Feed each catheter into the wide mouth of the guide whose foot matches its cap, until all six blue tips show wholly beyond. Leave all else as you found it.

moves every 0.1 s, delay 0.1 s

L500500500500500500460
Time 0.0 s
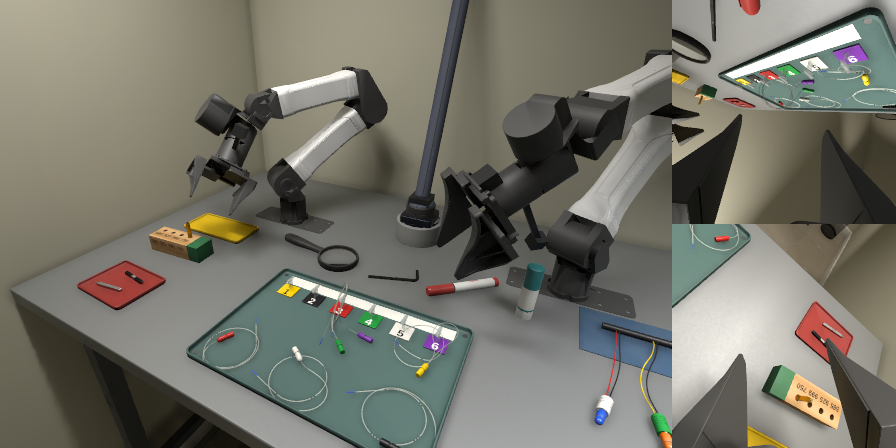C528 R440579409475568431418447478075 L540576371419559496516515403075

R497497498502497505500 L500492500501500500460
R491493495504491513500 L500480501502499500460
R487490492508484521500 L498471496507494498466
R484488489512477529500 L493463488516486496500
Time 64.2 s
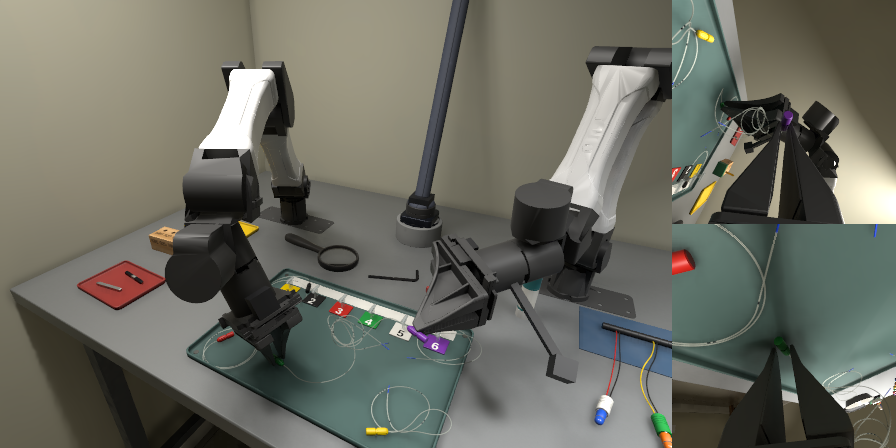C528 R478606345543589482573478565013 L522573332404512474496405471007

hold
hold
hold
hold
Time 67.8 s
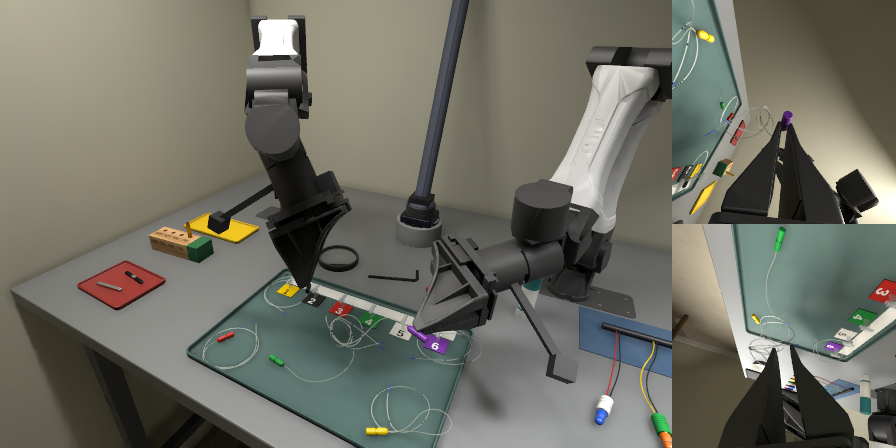C528 R489578351541585466507534594013 L522573332404512474496405471007

R539502467482481511500
R538502464487491507500
R533506465
R526506467
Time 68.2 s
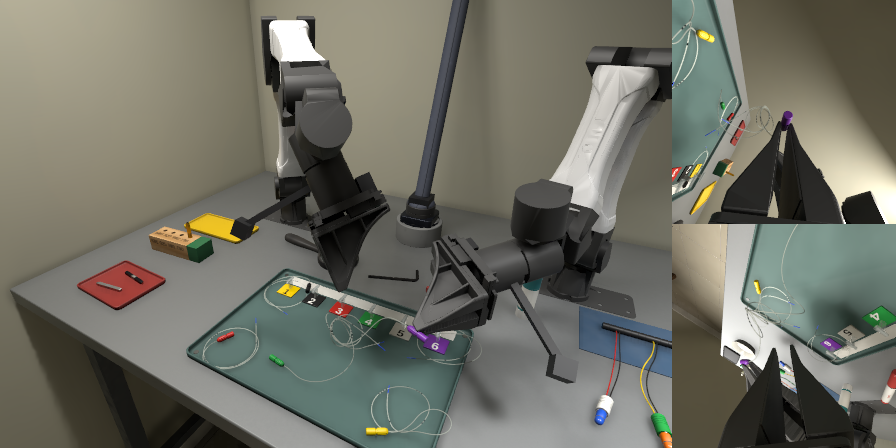C528 R501578346541583462485547587013 L522573332404512474496405471007

R516501474494502502500
R508497481
hold
hold
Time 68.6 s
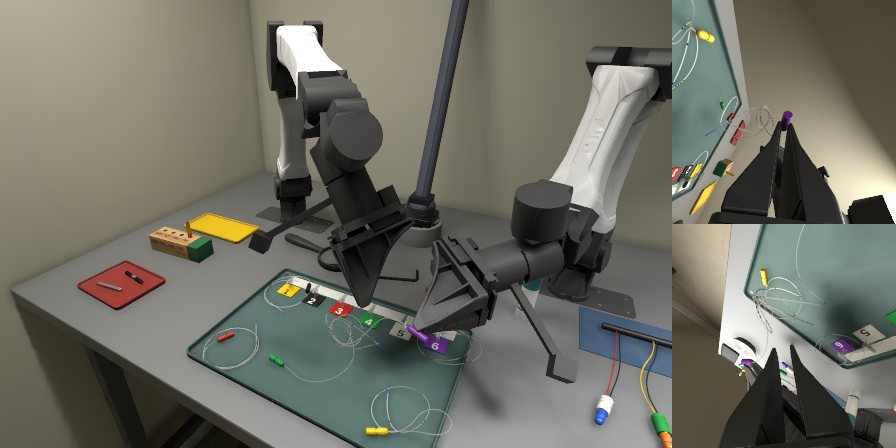C528 R506580341540583461483549586013 L522573332404512474496405471007

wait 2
R502499487496500499500
R502500485496498498500
R500501483496497497500
R499503482
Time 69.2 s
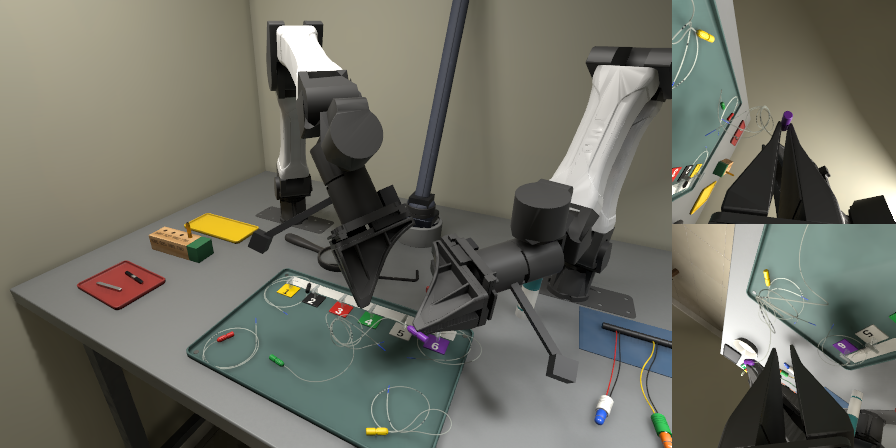C528 R506579340540582460484549585013 L522573332404512474496405471007

R498504481496497498500
R498504480
R500501482
hold
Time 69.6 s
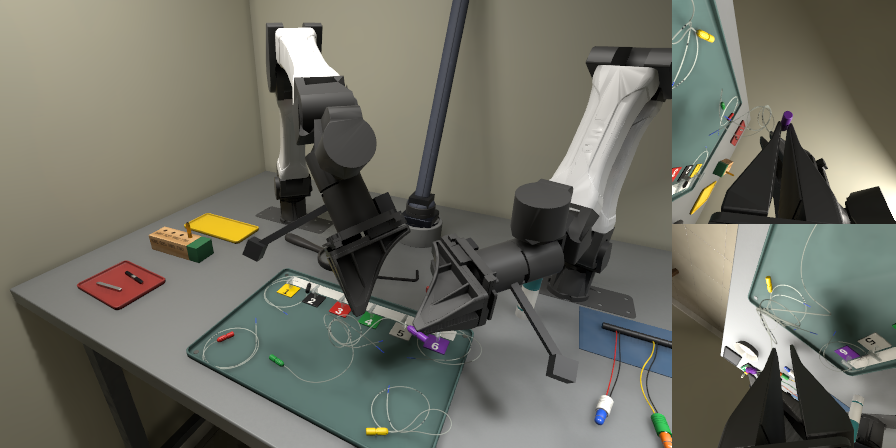C528 R504581338540582460483549585013 L522573332404512474496405471007

hold
hold
hold
hold
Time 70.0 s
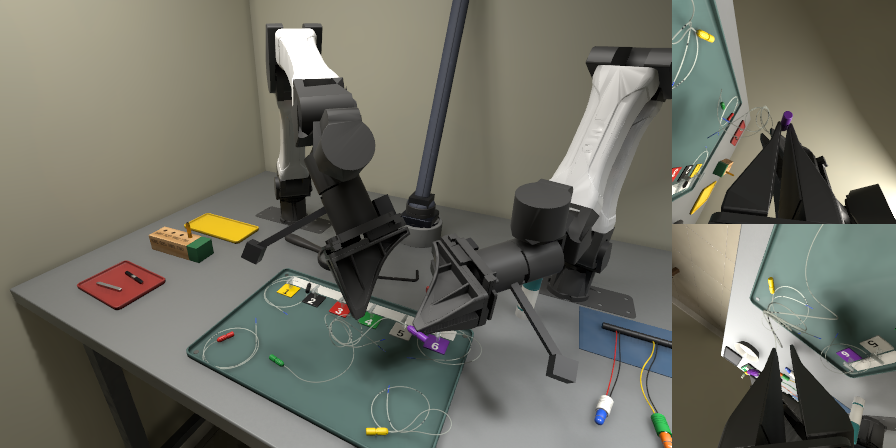C528 R504581338540582460483550585013 L522573332404512474496405471007

hold
hold
hold
hold
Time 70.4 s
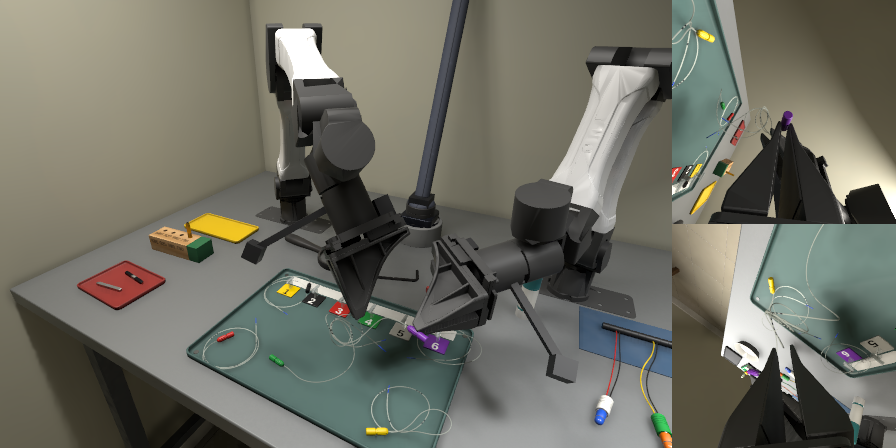C528 R504581338541582460483550585013 L522573332404512474496405471007

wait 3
R501499490498499499500
R499501492499500500500
hold
R499502492500501500500
hold
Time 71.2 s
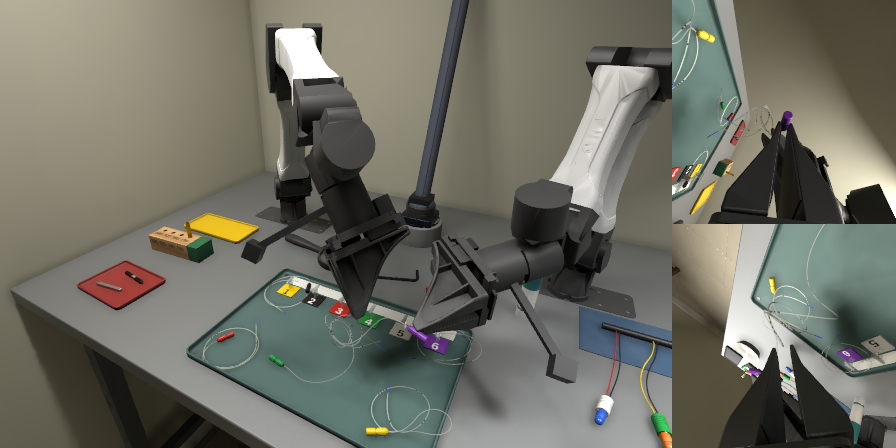C528 R504581337540582460483550585013 L522573332404512474496405471007

R499502493
hold
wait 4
R498503495500500500497
R498503495500500500496
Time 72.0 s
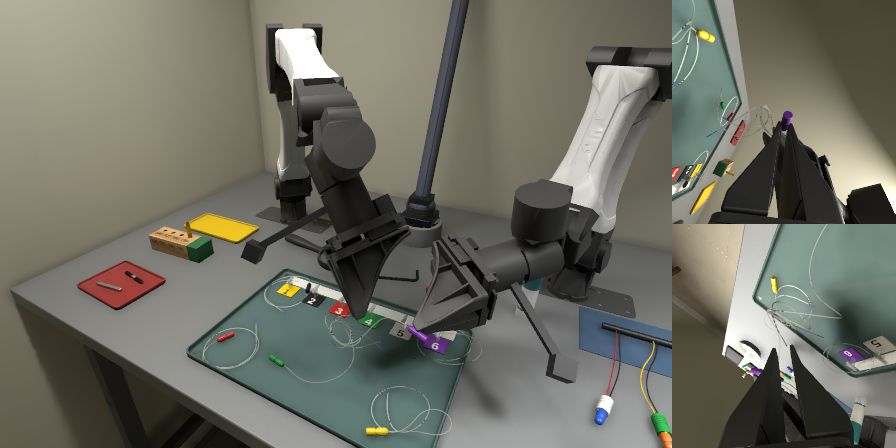C528 R504581337540582459483551585013 L522573332404512474496405471007

hold
R498503495500500500497
hold
hold
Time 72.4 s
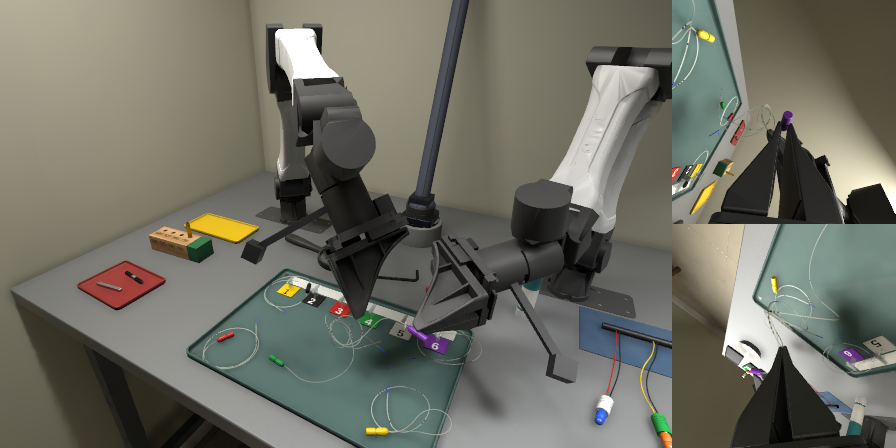C528 R504581337540582459483551585001 L522573332404512474496405471007

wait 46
R496497499498499499500 L494496500504502498500
R494491503496498498500 L487501499513504492500
R490492506495498498500 L480512499523506484500
R488493509 L474521499531507478500
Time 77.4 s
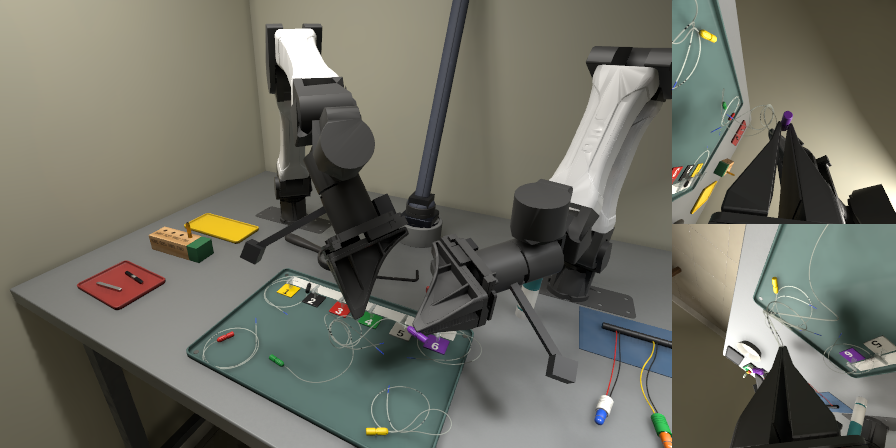C528 R503581337540582459483551585001 L522574332404514475494405469007

R487492509 L474531502537507473500
R489489505 L478546507542507468500
R490490504 L482561512545507464500
R490492505 L487565517547507462500
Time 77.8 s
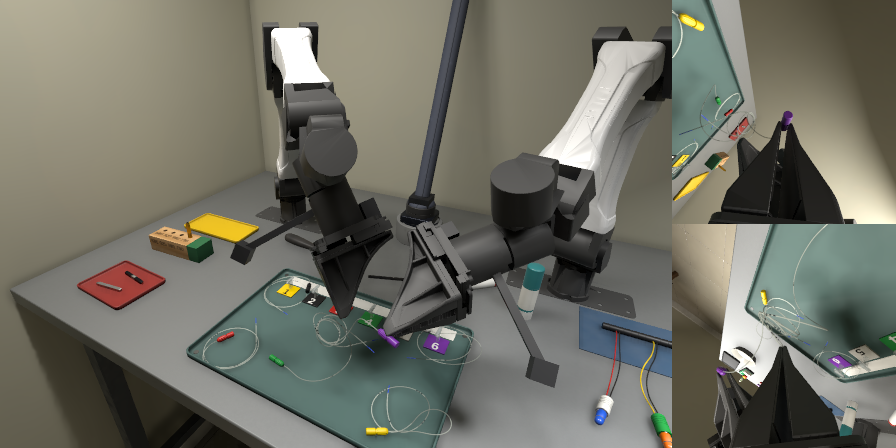C528 R499584341540582460483550585001 L511572327406531484480415451007

R489494506 L489562520547507463500
R489494505 L489556521547507464500
R488494505 L490552522546506465500
R489493504 L492549524545506465500
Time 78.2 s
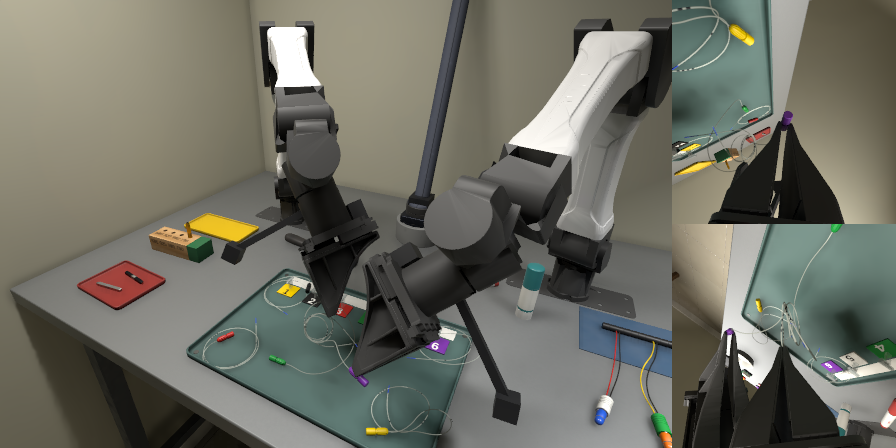C528 R495586343540582460483550585001 L503585325419559505456446428007

R489493505 L497544526541506468500
R491493505494497497500 L502538527535506473500
R494491503 L509528529527505479500
hold
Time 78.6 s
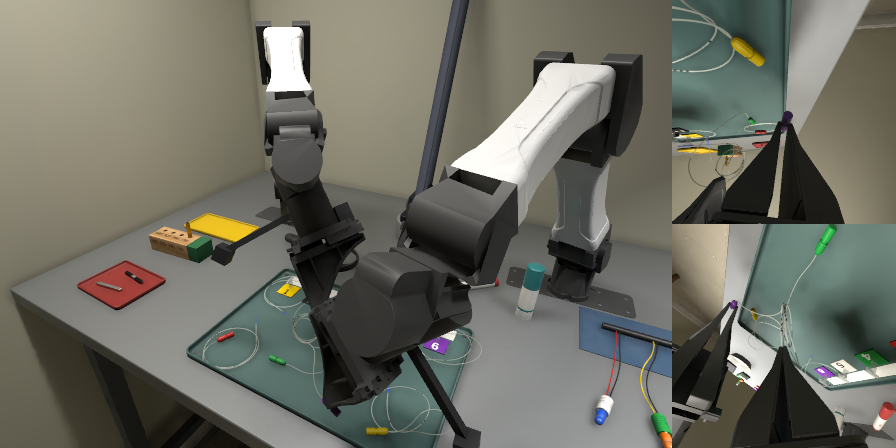C528 R491587346540582459484550585001 L496595324436571529444482419007

R501488498
hold
hold
hold
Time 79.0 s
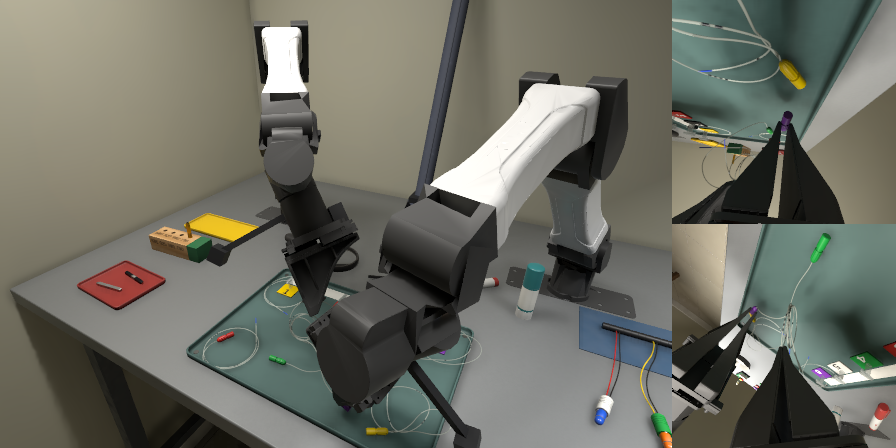C528 R490588346541581459484551585001 L500599329445574539442500419007

hold
hold
L496511505
L496519505501503501500
L495525506
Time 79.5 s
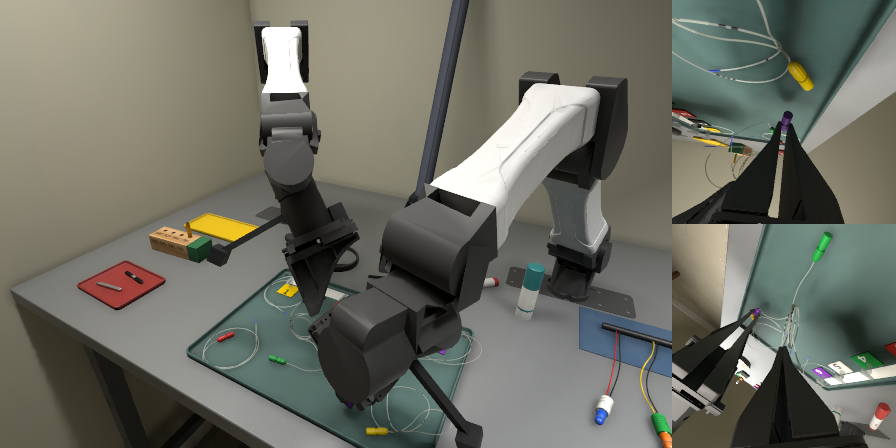C528 R490588346541581459483551584001 L500599329446574540442501419007

L496529507
L496528507501503501500
hold
L495517505
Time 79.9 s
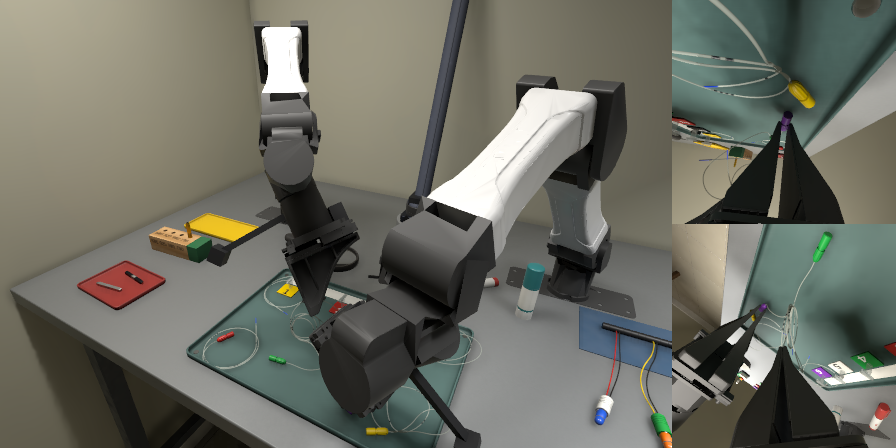C528 R490588346541581459483551584001 L500603330446574541441502419007

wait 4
L497511502501502500500
L497508499501501499500
L497507498
L497507498501501499506
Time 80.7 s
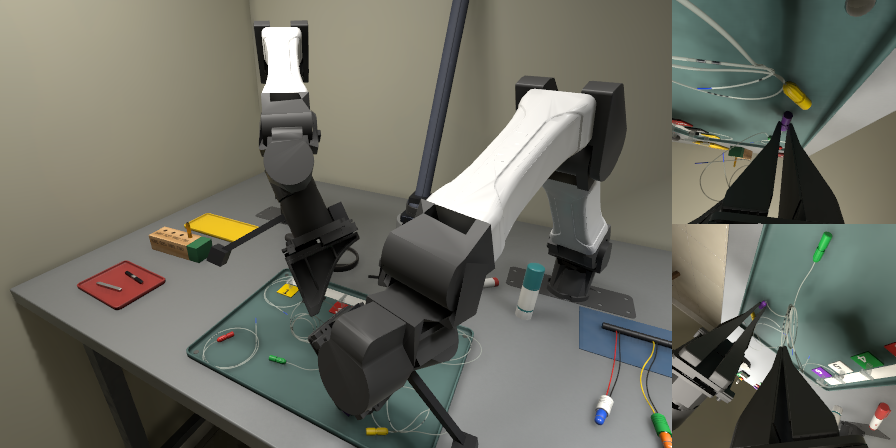C528 R490588346541581459483551584001 L500603330445573540441500419007

hold
L499507500501501499500
hold
hold
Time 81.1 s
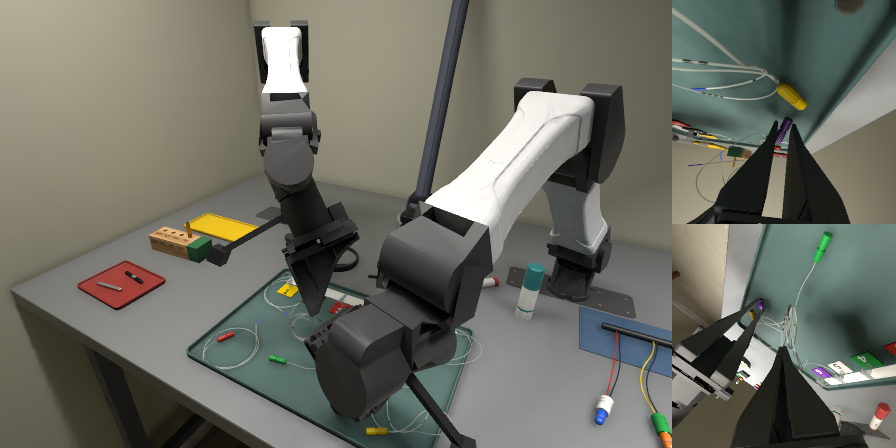C528 R490588346541581459483551584001 L499603329445573540441500419013

hold
hold
L500485499499500500500
L501467499498498500500
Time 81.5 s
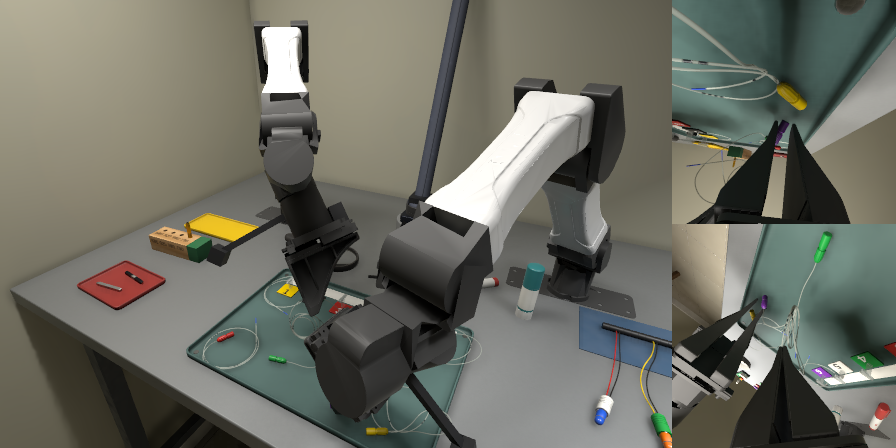C528 R490588346541581459483551584001 L499603329445573540441500419013

L503458501496490498500
L505454504495480496500
L509454508494469494500
L512460514495460494500
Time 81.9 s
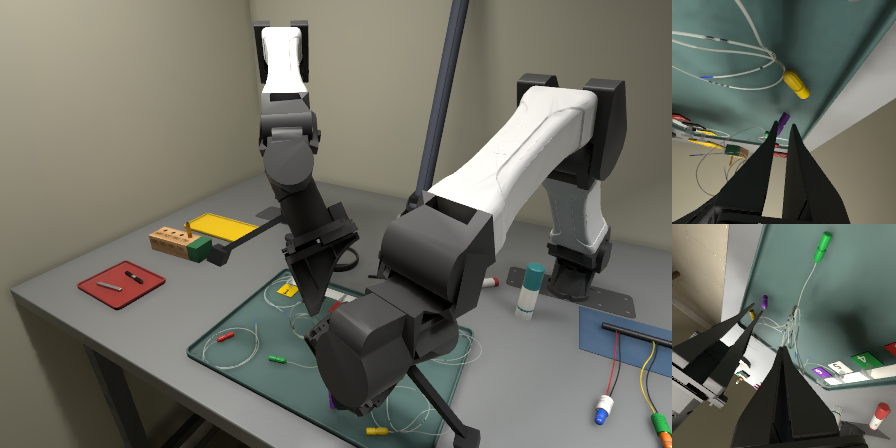C528 R490588346541581459483551584001 L500599329444574537445501416013

L511469513496452497500
L511476508497447500500
L510479503499444505500
L507477498499445510500
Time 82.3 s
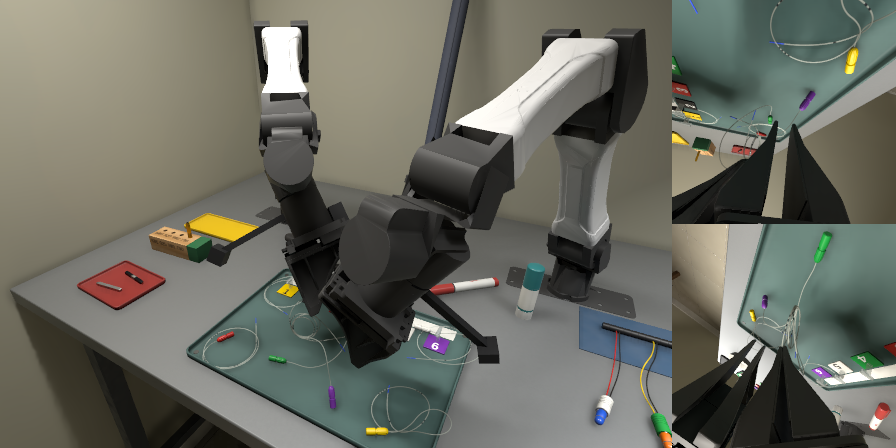C528 R490588346541581459483551584001 L505590336441579516476502403013

L503476496499451513500
L499476495499460514500
L495480494498471513500
hold
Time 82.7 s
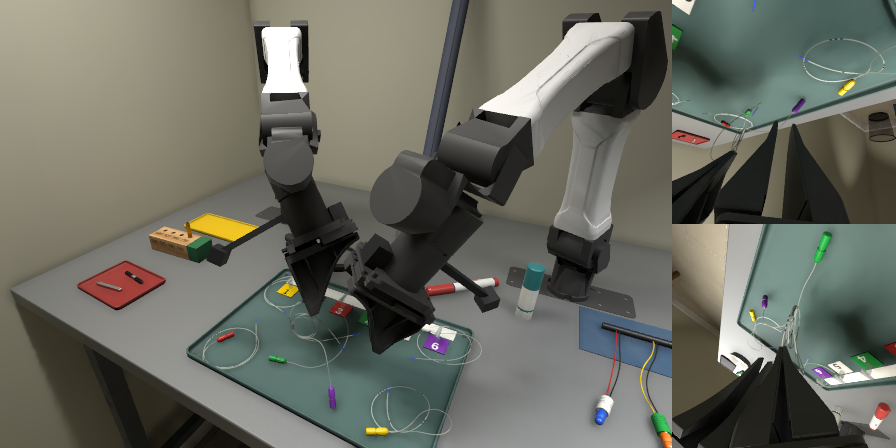C528 R490588346541581459483551584001 L510586338437577490518502402013

hold
hold
hold
L498492500
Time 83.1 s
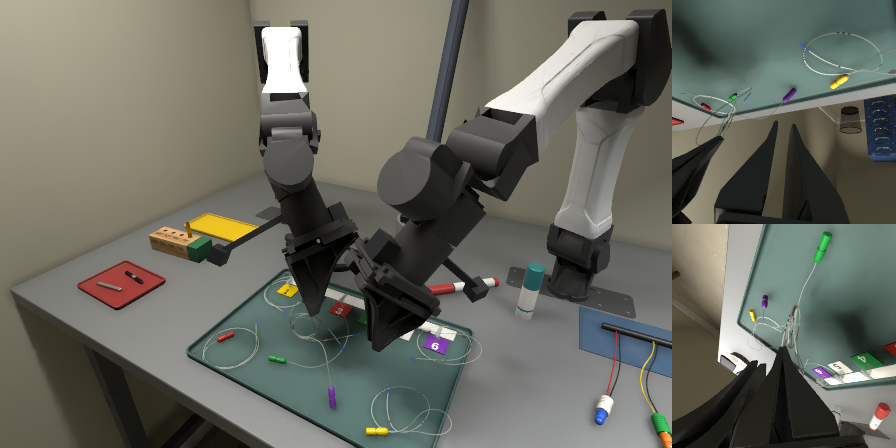C528 R490588346541581459483551584001 L509584337435574481532504405013

hold
R502488498494498500500 L500492501498499503500
R499486498492499504500 L509488500499500502500
R497484498490499510500 L519483499500501503500
R496481497487499515500 L528473497499501504500
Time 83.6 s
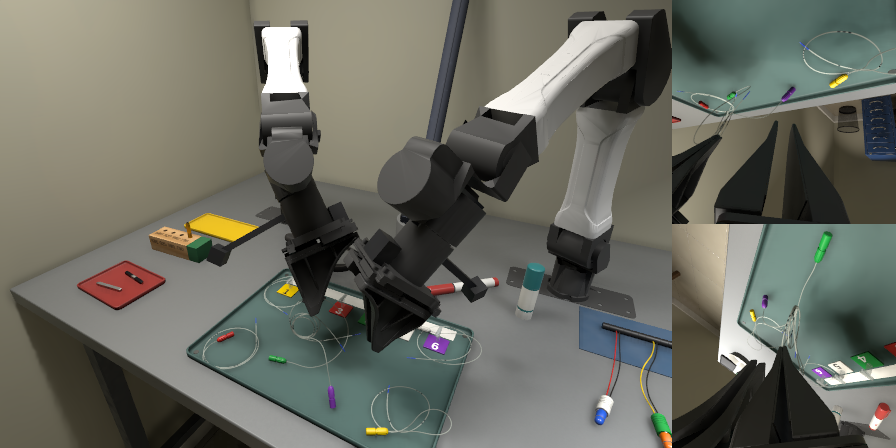C528 R490588346542581459483551584001 L509584336435573480533504406013

R497479496485499518500 L535466497499502506500
R499479495483499520500 L536467498499502505500
R497479494482499520500 L531473502500502504500
R495479493481500521500 L523486506
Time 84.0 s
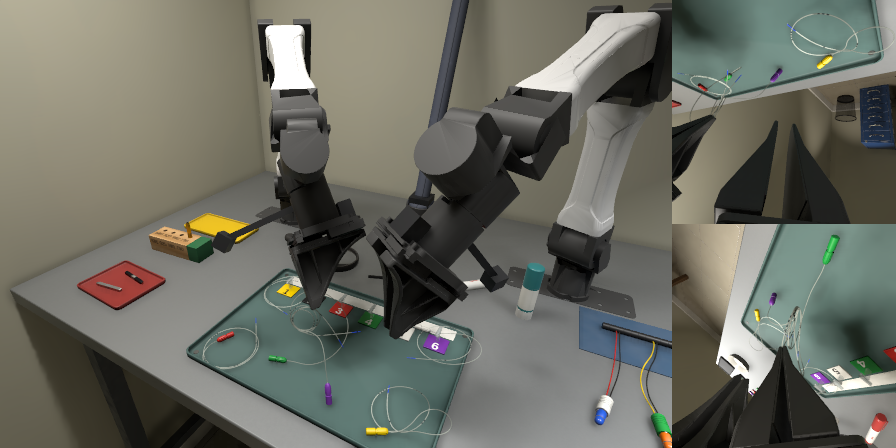C528 R491585347533582453476555580001 L515575333431568477534503406013

R494477492480501521500
R495475491480501521500
R495473491479502520500
R495471491479502520500
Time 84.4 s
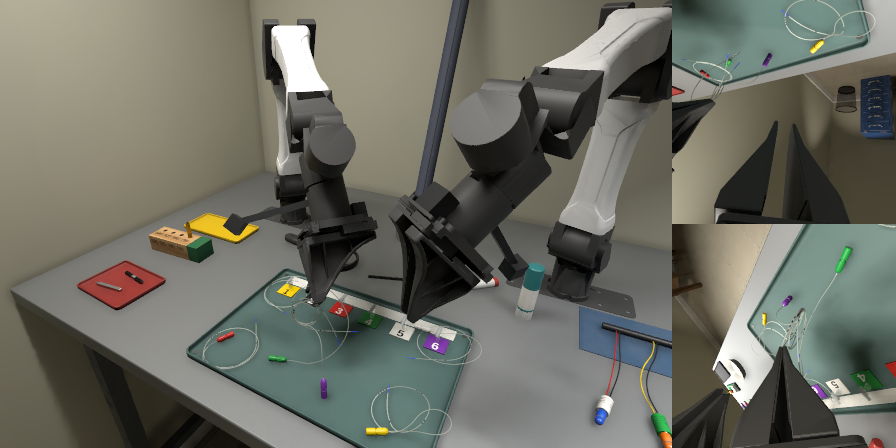C528 R492584347520581444466559573001 L519570332428566477534503406013

R495470492479503520500
R495470492479504519500
R496471492479504519500
R497478493481504520500
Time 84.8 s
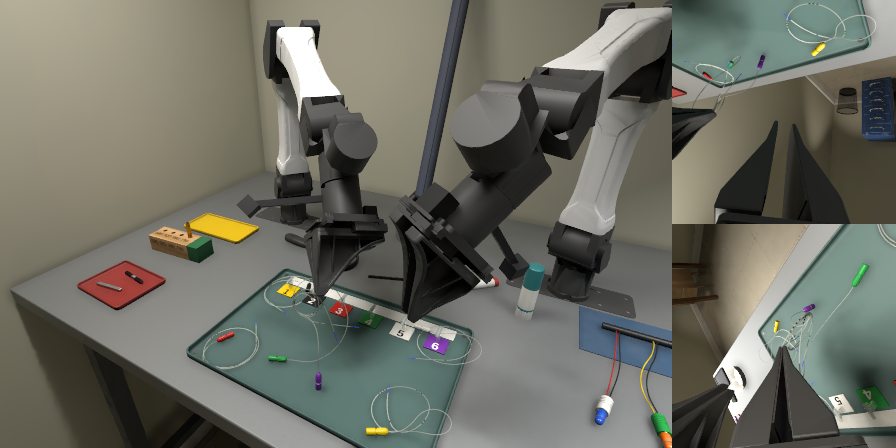C528 R492580346507575434456562565001 L519570333428566478533504406013

R497485493482505520500
R497485493482506520500
R497485493482506519500
R496487493484507518500
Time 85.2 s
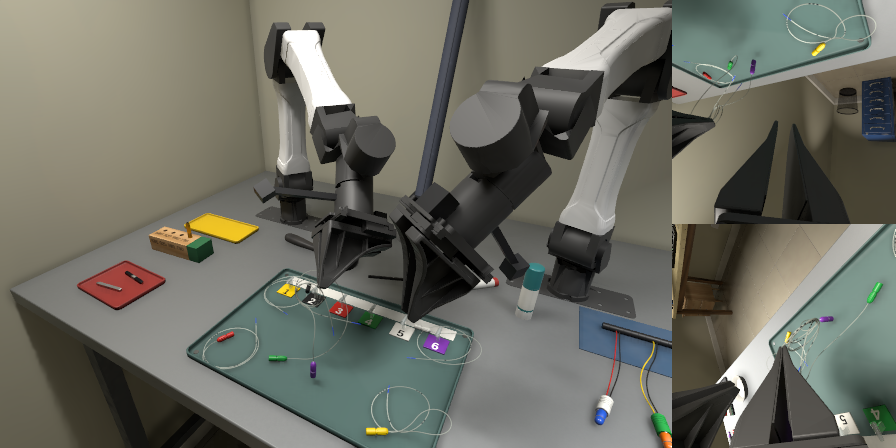C528 R493577345495565424448563557001 L519570333428566478533504406013

R496490494486507516500
hold
R496497497493504509500
R496500499
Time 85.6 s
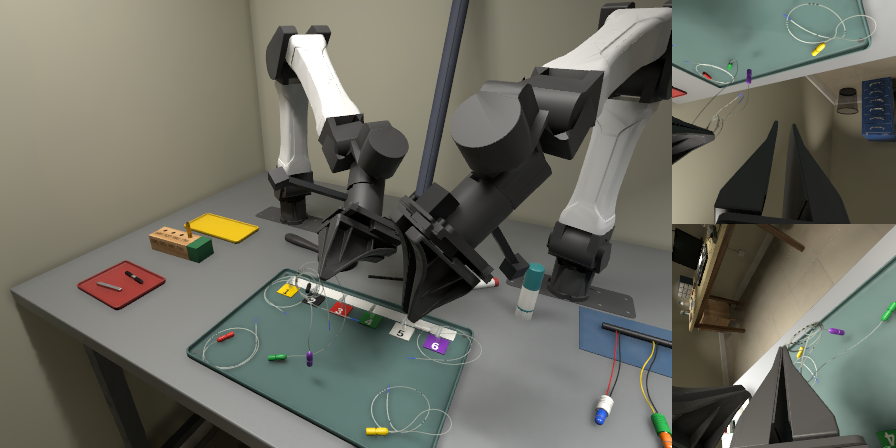C528 R493573343484553417442563552001 L519570333429566478533504406013

hold
hold
hold
hold
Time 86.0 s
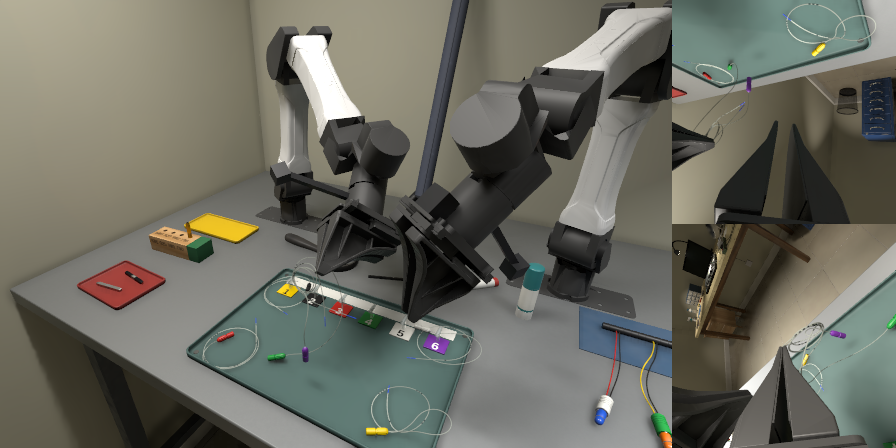C528 R492571342481549415442564550001 L519570333429566478533504406013

hold
hold
hold
hold
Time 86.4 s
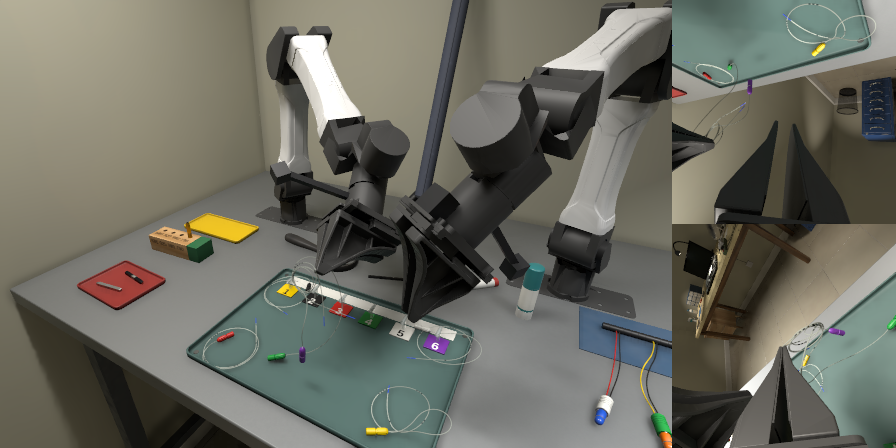C528 R492571342481549415442564550001 L519570333429566478533504406013

hold
hold
R501503504499498495500 L502501505509498499500
R502498506497495488500 L495499505516494499500
